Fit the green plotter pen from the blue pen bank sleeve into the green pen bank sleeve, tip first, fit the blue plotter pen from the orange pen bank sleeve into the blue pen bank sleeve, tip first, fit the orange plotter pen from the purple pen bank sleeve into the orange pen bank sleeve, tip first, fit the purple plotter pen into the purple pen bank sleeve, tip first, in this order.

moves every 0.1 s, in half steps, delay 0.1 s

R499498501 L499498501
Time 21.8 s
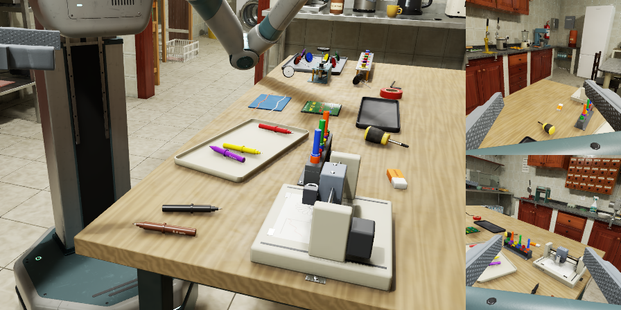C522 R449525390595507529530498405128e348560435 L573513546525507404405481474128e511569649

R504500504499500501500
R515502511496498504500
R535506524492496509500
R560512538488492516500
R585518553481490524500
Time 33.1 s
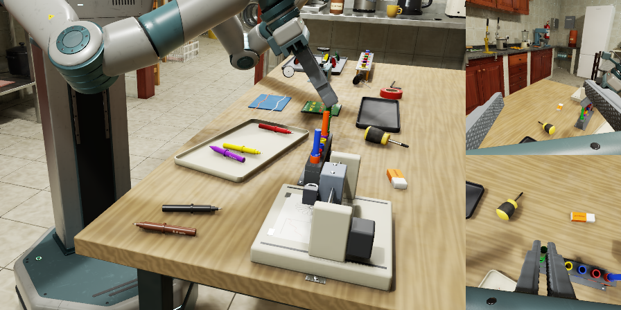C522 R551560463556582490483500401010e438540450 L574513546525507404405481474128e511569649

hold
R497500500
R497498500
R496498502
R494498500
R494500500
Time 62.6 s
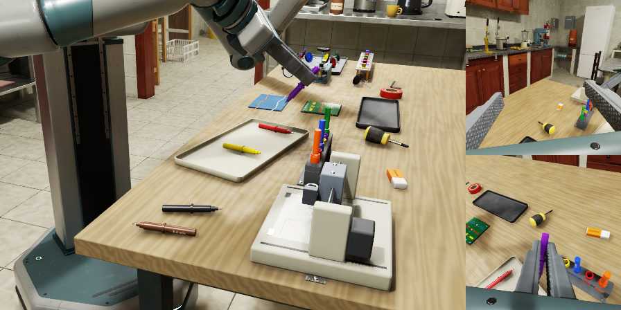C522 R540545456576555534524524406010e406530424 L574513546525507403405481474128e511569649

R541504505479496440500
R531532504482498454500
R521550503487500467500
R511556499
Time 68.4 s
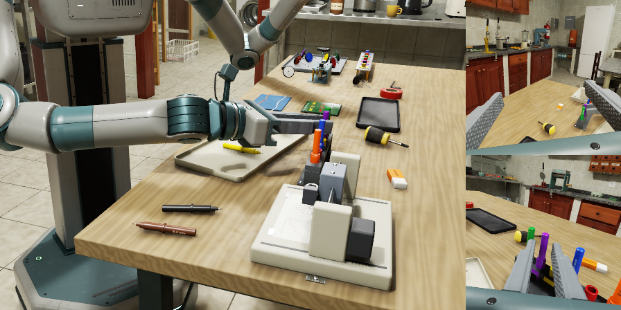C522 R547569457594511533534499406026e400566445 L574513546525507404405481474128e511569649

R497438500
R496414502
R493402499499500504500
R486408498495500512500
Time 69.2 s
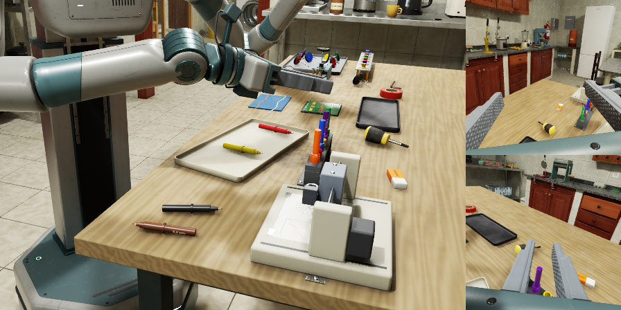C522 R544550456591526533534499406042e399547429 L574513546525507404405481474128e511569649

R438500476476502568500
R435500476475500569512
R438498476476500565500
R444496479479500556504
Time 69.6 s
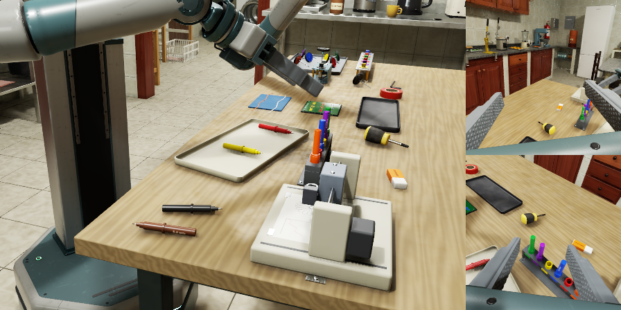C522 R535550453576559527534500406072e401527421 L574513546525507404405481474128e511569649

R455496484484500542500
R467496489489500530500
hold
R489498498
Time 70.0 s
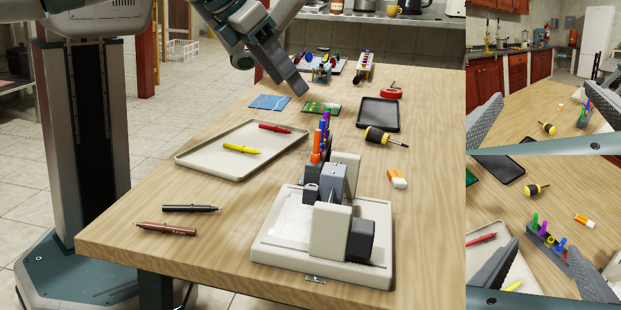C522 R528550450559578521534499406076e406512419 L574513546525507404405481474128e511569649

hold
hold
hold
hold
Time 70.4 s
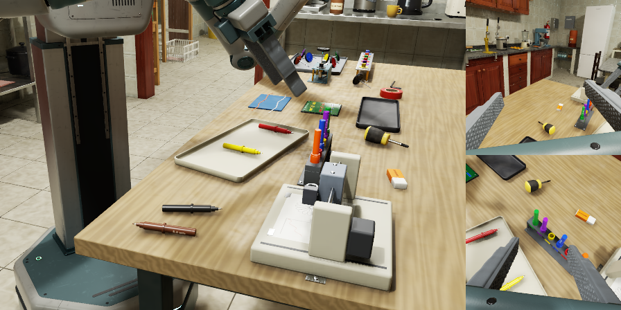C522 R528550450558579521534500406076e406511419 L574513546525507404405481474128e511569649

hold
hold
hold
hold
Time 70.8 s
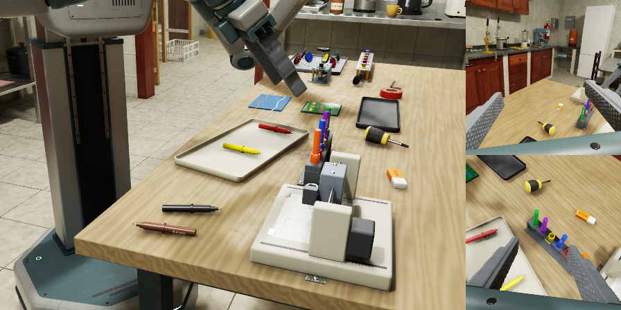C522 R528550450558579521534500406076e406511419 L574513546525507404405481474128e511569649

hold
hold
hold
hold
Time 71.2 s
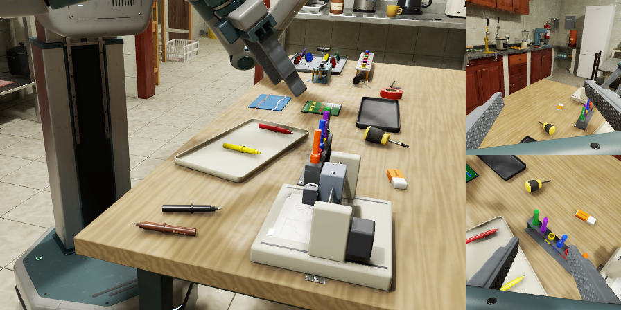C522 R528550450558579521534500406076e406511419 L574513546525507404405481474128e511569649

done
